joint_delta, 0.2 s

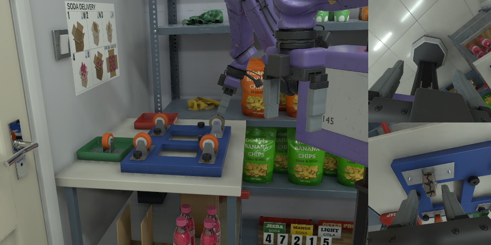R joints 151 3 -99 144 84 -59 -94, 104 -540 122, 26 -22 -94, 63 77 0, 44. L joints 143 29 72 112 104 101 -138, 356 47 265, 0 0 -100, 0 -100 0, 94. Torso joints 733. Base. Camera 822 514 447, -45 -85 -28, -88 48 -3

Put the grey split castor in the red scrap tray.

R507531532497530536464500 L500499500499500500500500 B500500500
